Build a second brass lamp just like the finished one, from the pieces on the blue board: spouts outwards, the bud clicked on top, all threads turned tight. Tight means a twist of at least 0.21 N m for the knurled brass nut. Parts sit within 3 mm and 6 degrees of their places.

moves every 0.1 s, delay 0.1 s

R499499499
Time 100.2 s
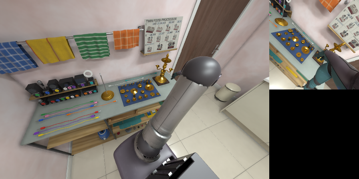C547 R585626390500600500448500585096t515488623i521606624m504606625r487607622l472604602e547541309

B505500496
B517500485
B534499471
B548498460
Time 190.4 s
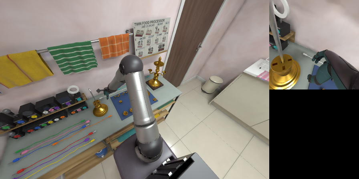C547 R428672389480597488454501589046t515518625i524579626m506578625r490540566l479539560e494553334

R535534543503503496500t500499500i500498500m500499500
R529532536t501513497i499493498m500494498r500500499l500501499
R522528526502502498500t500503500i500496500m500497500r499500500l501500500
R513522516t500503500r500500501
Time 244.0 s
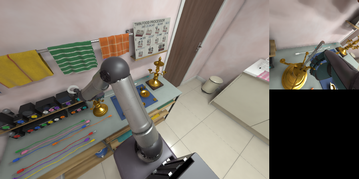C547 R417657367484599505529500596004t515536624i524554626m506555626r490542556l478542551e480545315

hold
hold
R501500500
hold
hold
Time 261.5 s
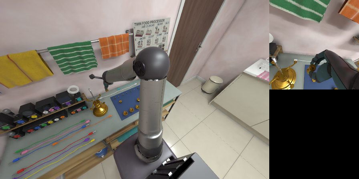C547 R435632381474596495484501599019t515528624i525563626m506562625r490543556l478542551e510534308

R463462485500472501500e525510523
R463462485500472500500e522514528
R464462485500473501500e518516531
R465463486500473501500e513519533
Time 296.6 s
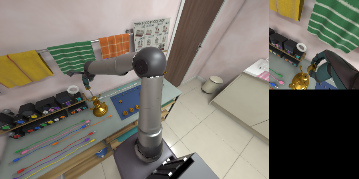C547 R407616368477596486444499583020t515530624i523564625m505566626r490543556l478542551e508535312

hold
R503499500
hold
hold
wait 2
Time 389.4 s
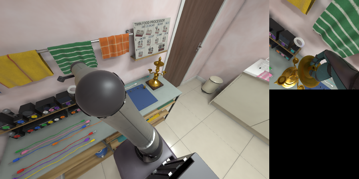C547 R408616368501600501444500583013t515532625i524559626m507561626r490543556l478541551e480535282

hold
Rt503522492
R502498500501500501500
R502498501501500502500
hold
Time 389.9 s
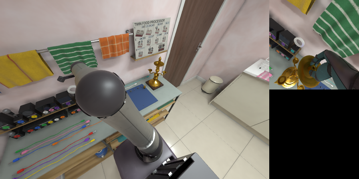C547 R408616368501600501444499583013t516531625i524559626m507561626r490543556l478541551e480535282

R502500501501500502500
R502502500
R502505500
R502505499
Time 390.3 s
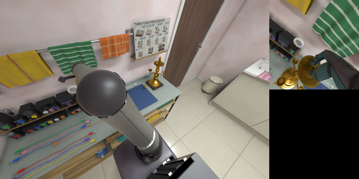C547 R408616369499600502444498583013t516532625i524559626m507561626r490543556l478541551e480535282

hold
R502501499
hold
hold
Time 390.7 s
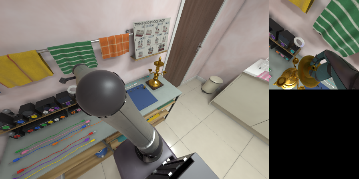C547 R408618369499600502444497583013t516532625i524559626m507561626r490543556l478541551e480535283

hold
R501508500
R501519500
R502529500
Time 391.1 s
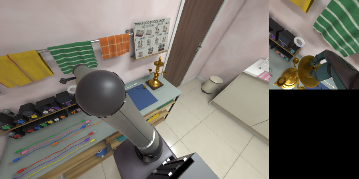C547 R408620369499600502444497583013t516532625i524559626m507560626r490543556l478541551e479536283

R502533500
R502529499
R502522499
R502513499
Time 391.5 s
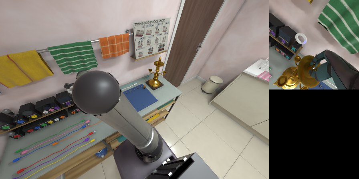C547 R408629369499600502444497583013t516532625i524559626m507560626r490543556l478541551e476537285

hold
hold
hold
R502500500t501517495i498492497m499491496
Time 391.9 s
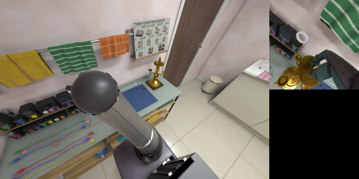C547 R408632369499600502444497583013t516532625i524559626m507561626r490543556l478541551e475538285

Rt500506499i499497499m500497499
R501500500t500499500i500501500m500501500
Rt500497500i500503500m500503500
Rt500495500i500505500m500505500
Rt500491499i500512499m500510499r500498504l500499504
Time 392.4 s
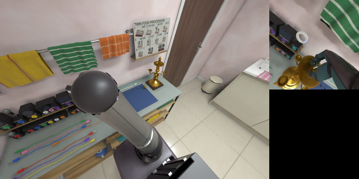C547 R408632369499600502444497583019t516529625i525562626m507563626r490543556l478541551e475538286

Rt499494500i499509500m500508500r500499503l500499503
R502499499t499497500i499505500m499504500r500498507l501498506
Rr500500504l500500503
Rt500501500r500500504l500500503
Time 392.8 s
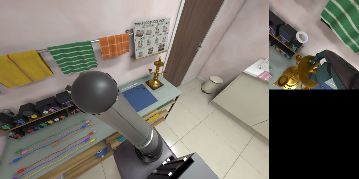C547 R408632369499600502444497583034t515522625i524571625m507571626r490541561l478540556e475538286

Rr500500502l500500502
Rr500500502
hold
Rr500500502l501500501
Rr500499501
R503498500t500496500i500504500m500504500r500499501
R508494504l500499501
R515488509
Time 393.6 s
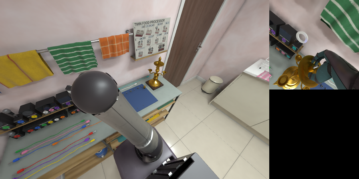C547 R408632369499600502444497583034t515522625i524571626m506571626r490540566l479540559e475538286

R527484518
R538484526500501500500
R546496532499502500500
R550511535499503500500
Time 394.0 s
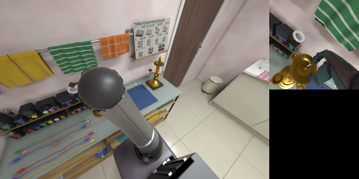C547 R414628373499600503444497583040t515519625i524574626m506575626r490540566l478539560e479536288

R548530531499503500500
R545545526500504500500
R541555519500504500500
R538561515500504500500
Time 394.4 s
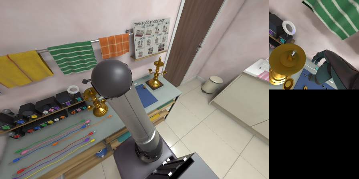C547 R428634383499600501446498584040t515519625i524574626m506575626r490540566l478539560e483536296

R536564512500504500500
R535565510499504500500
R534565509499504500500
R533565509
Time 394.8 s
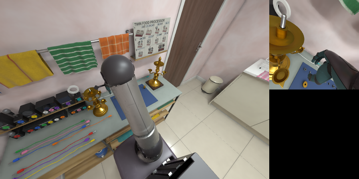C547 R439654388499600501450499586040t515519625i524574626m506575626r490540566l478539560e485540309

R533566509500503500500
R533565509500503500500
R531564509500504500500
R528560508
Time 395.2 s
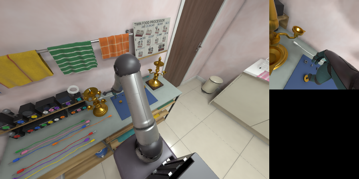C547 R448674391500600501453500588040t515519625i524574626m506575626r490540566l478539560e490548328

R521551506500503500500
R515540503
R508525501
hold
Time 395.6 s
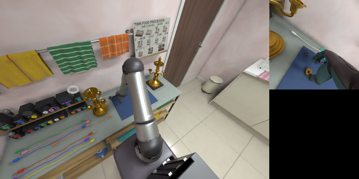C547 R456692393500600500456500590040t515519625i524574626m506575626r490540566l478539560e495561342

hold
hold
hold
hold
hold
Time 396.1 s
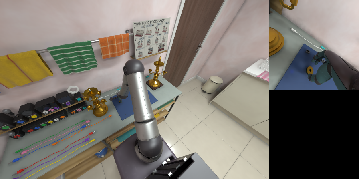C547 R456694393500600500456500590040t515519625i524574626m506575626r490540566l478539560e496562343

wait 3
R502506498
R503512497e506510510
R504516496e506514512
R503515497
R501510499
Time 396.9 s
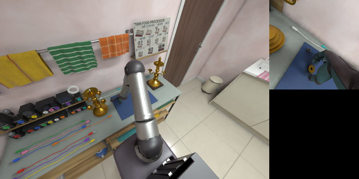C547 R457698392500600500456500590040t515519625i524574626m506575626r490540566l478539560e496564345

R501506499
hold
hold
hold
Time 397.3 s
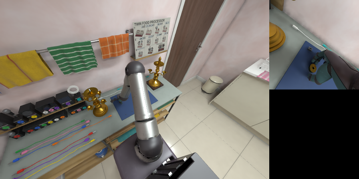C547 R457700392500600500456500590040t515519625i524574626m506575626r490540566l478539560e497567347

Rt500507500i500495500m500494500
hold
Rt500507500i500495500m500494500
Rt500506500i500495500m500494500
Rt500505500i500495500m500494500
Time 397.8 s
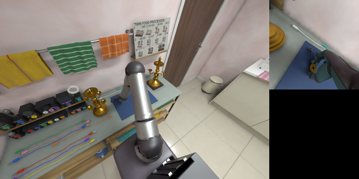C547 R457700392500600500456500590028t515526625i524569626m506568626r490540566l478539560e497567347

Rt500500499i500494500m500499500
Ri500497500m500500499
Rt500509498i500497499m500495498l500501499
Rt501517496i499496498m500492497r500500497l501500498
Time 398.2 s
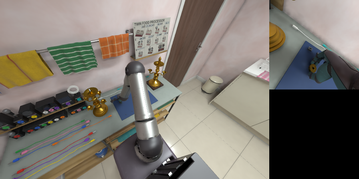C547 R457700392500600500456500590026t515525624i524565626m506567626r490540566l478539560e497567347

Rl501501497
Rt501514497i499495499r500500497
Ri499494499r500500497l501500497
Rr500500497l500500498
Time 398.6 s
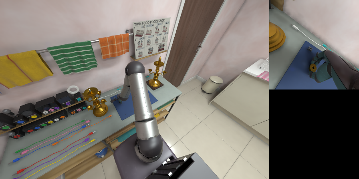C547 R457700392500600500456500590023t515528625i524566626m506566625r490540562l479540556e497567347

Rr500500497l500500498
Rr500500497l500500498
hold
Rr500501497l500501498
R501498499
R501493499
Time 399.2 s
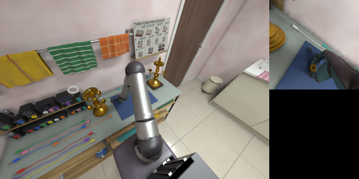C547 R457700392500600500456500590023t515528625i524565626m506566625r490540558l479540553e497567347

R500486499r499501499l500501499
R498474499
R494464497
R484455492500499500500t501514496i499494498m500492497r500502499l500501499
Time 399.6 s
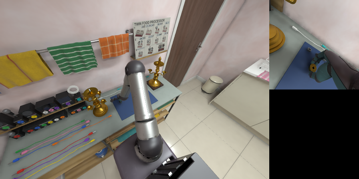C547 R457697392500600500456500590023t515528625i524565626m506566625r490541557l478541552e497564345

R473449488500498500500t502516496i499493498m499491497
R467443485500497500500t502518495i499492498
R467439484499497500500m499490497
R471434485500497500500
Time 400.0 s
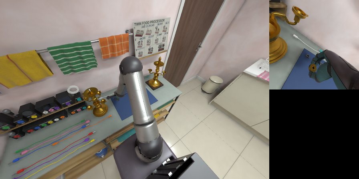C547 R451683390500600500455500589022t516528625i524565625m506566625r490543556l478542551e491553334

R474432487500497500500m500490496
R477430488500497500500
R478430489500497500500
R477430488500497500500
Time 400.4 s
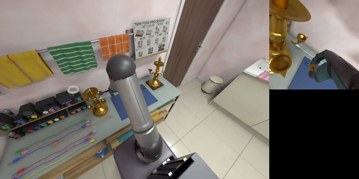C547 R441660385501600500451500587022t516528625i524565626m506565626r490543556l478542551e483540309

R476432487500497500500
R472434485500497500500
R468437483499497500500
R463441481499497499500
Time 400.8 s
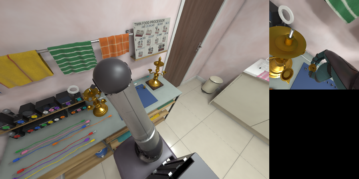C547 R435642382500600500449500586022t516528625i524565626m506565625r490543556l478542551e482536297

R459445478500497499500t500518494i499492497
R454451476
R452456475500497500500
R455465476
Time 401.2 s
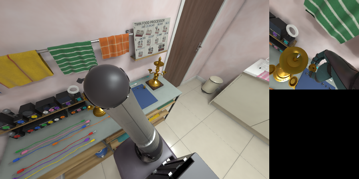C547 R422625376501600500446501584022t515528624i524565625m506565625r490543556l478542551e482535286

R462476480500498500500
R474491486
R485504492500499500500
R494508496
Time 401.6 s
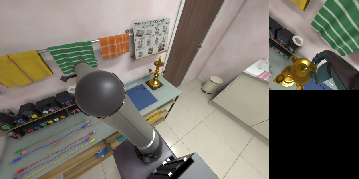C547 R409616369501600500444501583022t515528624i524565625m506565625r490543556l478542551e479536282

hold
hold
hold
hold
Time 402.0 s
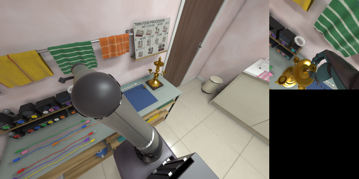C547 R408619368502600500444501583022t515528624i524565625m506565625r490543556l478542551e477536282

R502500500
R503501500
R503503500
R502504500
R502506500
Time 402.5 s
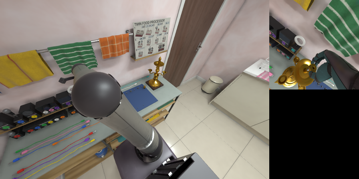C547 R408619368502600500444501583022t515528624i524565625m506565625r490543556l478542551e477536283

R501506500
R502505500
hold
hold
